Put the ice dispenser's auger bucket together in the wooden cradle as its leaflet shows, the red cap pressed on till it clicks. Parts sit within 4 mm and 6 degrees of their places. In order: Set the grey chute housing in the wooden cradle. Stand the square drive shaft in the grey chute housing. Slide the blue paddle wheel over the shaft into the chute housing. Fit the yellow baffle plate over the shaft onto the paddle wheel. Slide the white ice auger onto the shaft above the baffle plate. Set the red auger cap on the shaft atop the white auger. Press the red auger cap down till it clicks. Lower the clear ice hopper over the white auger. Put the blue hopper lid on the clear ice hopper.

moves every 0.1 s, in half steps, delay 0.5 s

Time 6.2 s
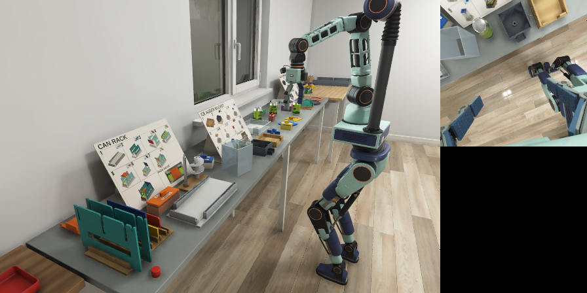C521 R590579587500600500563500577138e668485618

hold
R494512509
R483530526500498500500
R471550545500494500500
R461562557500494500500
R457570565500494500500
R455572565500492500500
R455574567500492502500
R457572565500494502500
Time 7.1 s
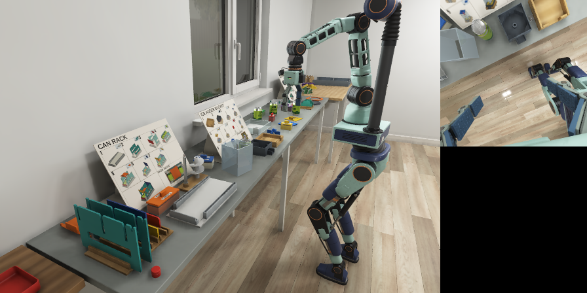C521 R586585592500600500562500579138e664486619

R458570564500494502500
R457570565500494502500
R457570565500494502500
R455572565500492502500
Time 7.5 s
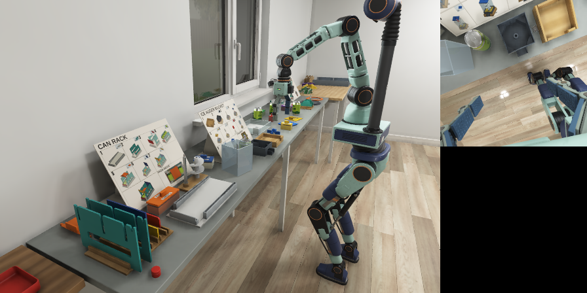C521 R578598605501600500558499582138e656488621

R457570565500492502500
R460568562500494502500
R466556552500496502500
R473542538500496502500
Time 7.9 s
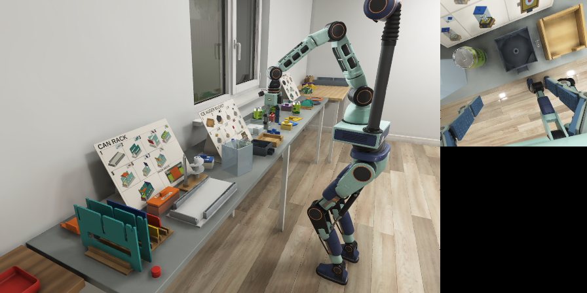C521 R569614619501600500554500584138e643494625

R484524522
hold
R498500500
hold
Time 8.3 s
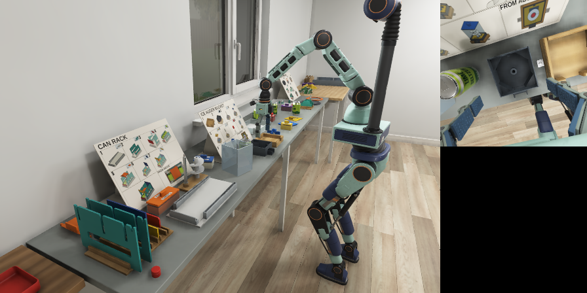C521 R560629633501600500549500587138e630504632

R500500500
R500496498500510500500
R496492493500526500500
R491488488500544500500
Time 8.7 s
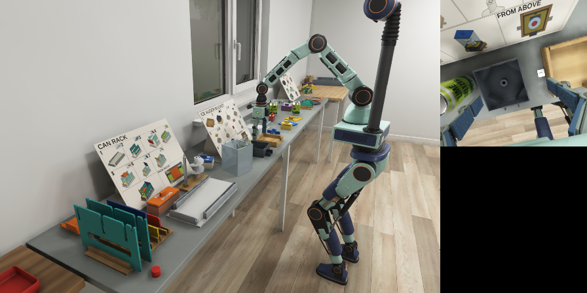C521 R557633637500600500548500588138e625508635

R488488484500558500500
R486490481500564500500
R485496479500564500500
R483504477500566500500
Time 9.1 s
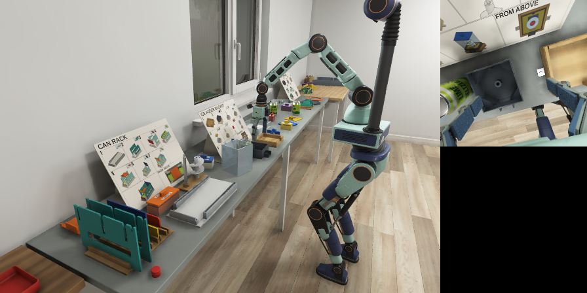C521 R557633636500600500553500585138e625508635

R485510479500566500500
R486514483498566500500
R489520486498566500500
R492524491500564500500
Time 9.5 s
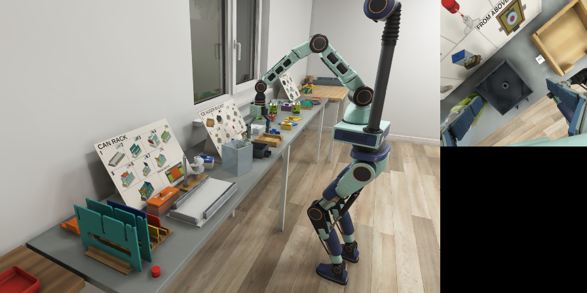C521 R554630633500600500584500555138e625508629

R494526493500566500500
R499532496500558500500
R500536498500548500500
R500538500500532500500
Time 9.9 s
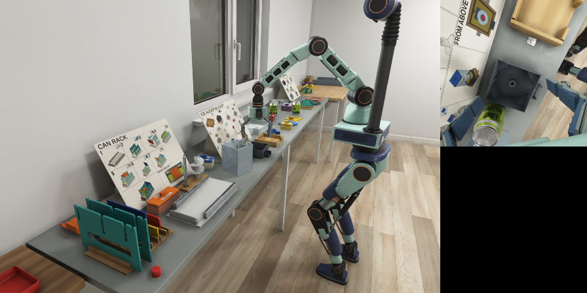C521 R551633629500600500600500508138e622510623

R500540498
R500530500
R500512500
hold
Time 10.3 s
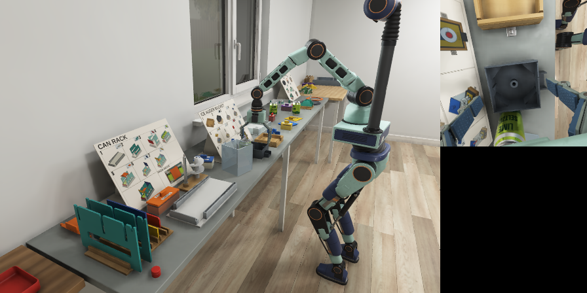C521 R550639627500600500593500463138e619514618

hold
R500500500500500500470
hold
hold
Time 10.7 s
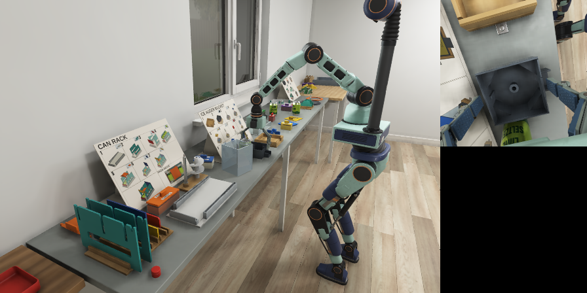C521 R550646627500600500589500454138e615518617

hold
hold
hold
hold
hold
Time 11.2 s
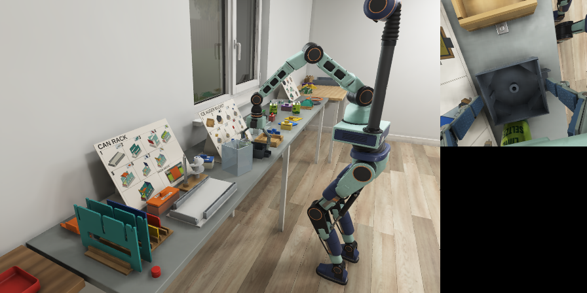C521 R550646627500600500589500454133e615518617

R500476502
R502448510
R504424530
R507422554
R508436578500502500500
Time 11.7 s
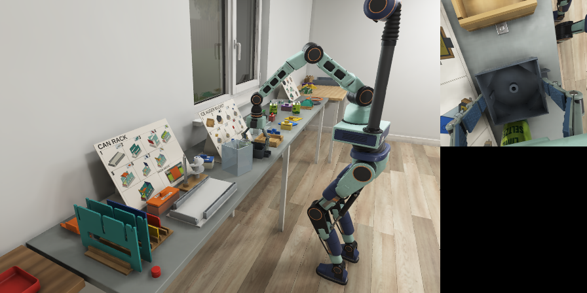C521 R550646627500600500589500454119e615518617

R512460596
R513488601502502498500
R513510591502502498500
R509528561
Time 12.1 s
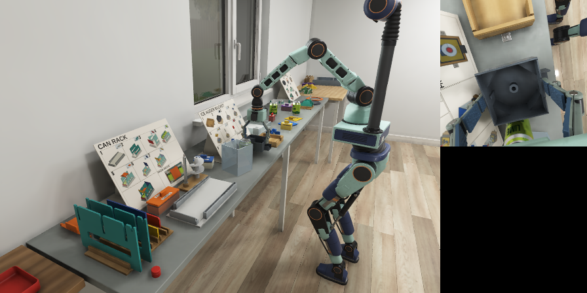C521 R551633633499600500589500454119e621511619

R505536532500502502500
R502522510
hold
hold
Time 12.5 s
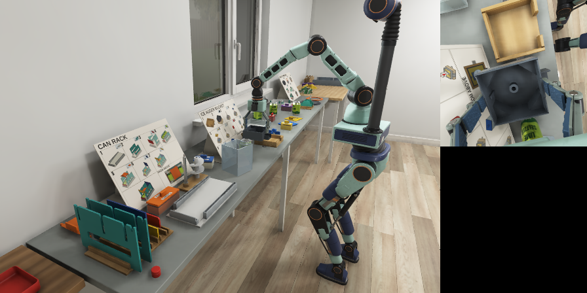C521 R554629653501600500588499453119e623510628

R500500500
R502500502
R519500512
R538498527
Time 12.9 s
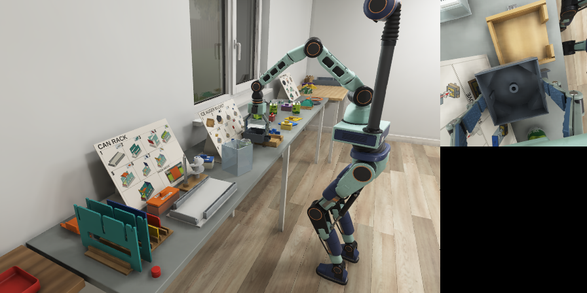C521 R555634658500600500588500452119e621512631

R558498543500498502500
R570496550
R575498554
R568498549500500500500
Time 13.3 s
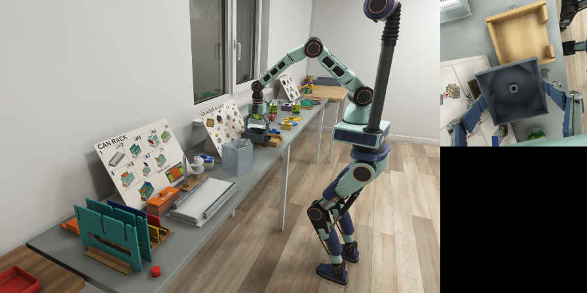C521 R555634658500600500588500452119e621512631

R553502538500500500500
R534504525
R517510513500500500500
R505514505
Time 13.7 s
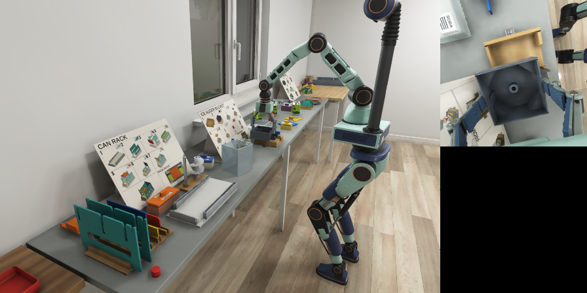C521 R568634667498600500588502453119e627507635

R500514500
R500512500
R500514500
R500516500
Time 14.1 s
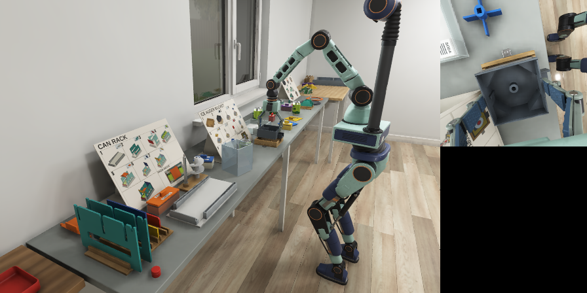C521 R579634675498600500588502453119e632503639

R502520502
R502518502
R502518502
R502516502
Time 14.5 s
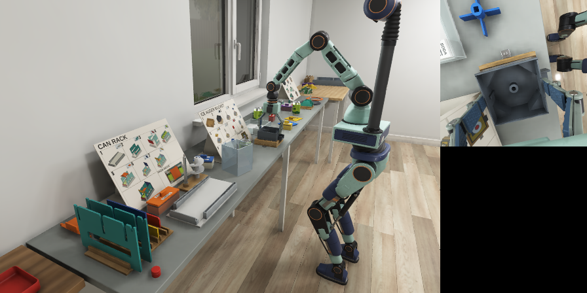C521 R579638674498600500588502453119e631504640

R502510502
hold
R502504502
hold
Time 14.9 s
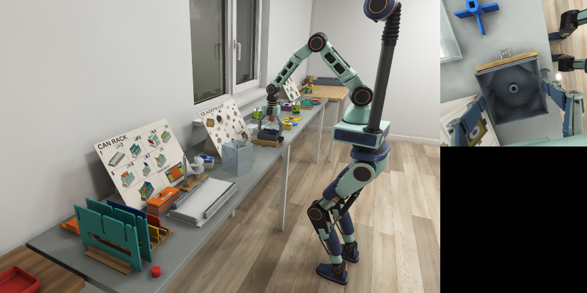C521 R579642675497600500588502452119e629506641

R502506502500498502518
hold
hold
hold
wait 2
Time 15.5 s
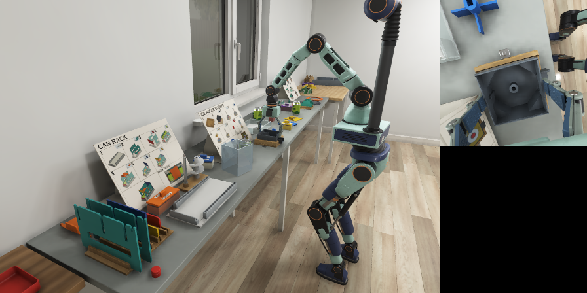C521 R578643675498600500588501452120e628508642

hold
hold
R500496500
R500478500
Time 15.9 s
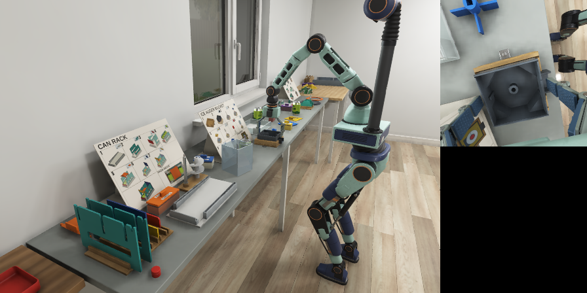C521 R579644675498600500588502453138e628508642

R499458494
R487450466
R476456434
R467462413
R465468403
R462472398500500498500
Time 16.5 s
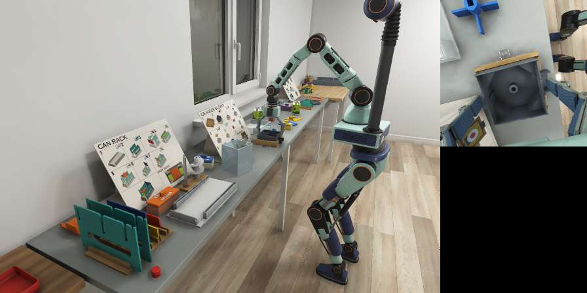C521 R579642675498600500588502453138e629507642

R460474398
R462476400
R465476401
R464476397
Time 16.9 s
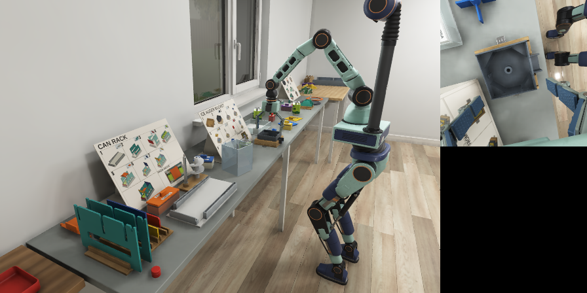C521 R574632663497600500588502453138e633502633

R462476398500500498500
R462476400
R462476400
R464476399
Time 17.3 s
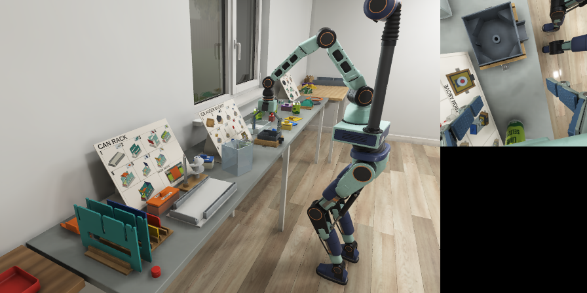C521 R565625638498600500588502453138e633501620

R462476400
R462478400
R462476400
R462476398
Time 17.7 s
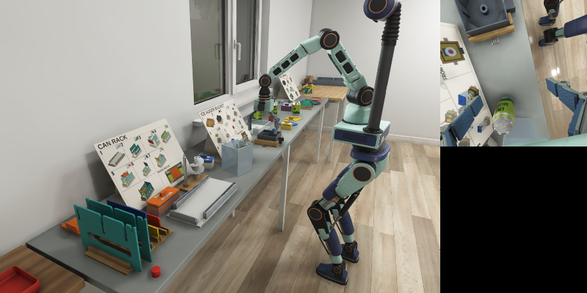C521 R556620617499600501588501453138e631504610

R462478400500498498500
R463478404
R467480411498500500500
R474482428
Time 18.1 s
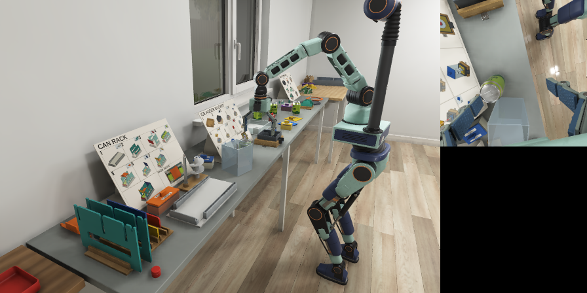C521 R549616598499600501588501453138e628507604

R481488449
R488494474
hold
hold
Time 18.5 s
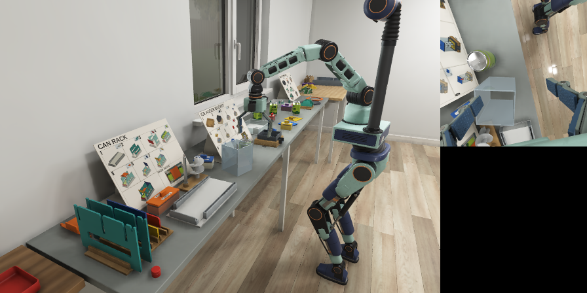C521 R541610576501600501588500453138e623516595

hold
hold
B501502500
B503506500
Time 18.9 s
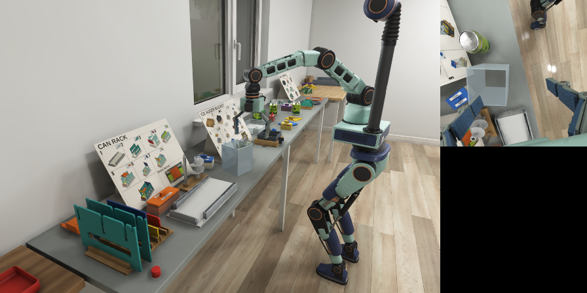C521 R536607564500600500588500453138e619524590

B505510500
B507514500
B508518500
B510522500
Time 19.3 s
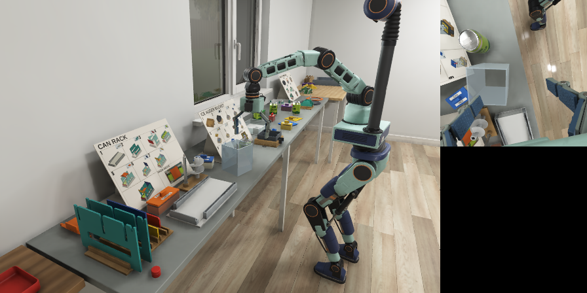C521 R536607564500600500588500453138e619523590

B512525500
B513527500
B514530500
B516533500
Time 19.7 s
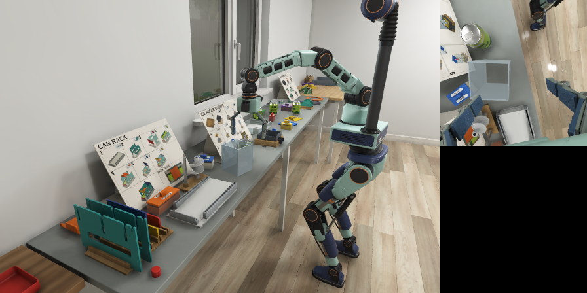C521 R531607562500600500588500453138e615523588

B517535500
B517537500
B517537500
B518538500
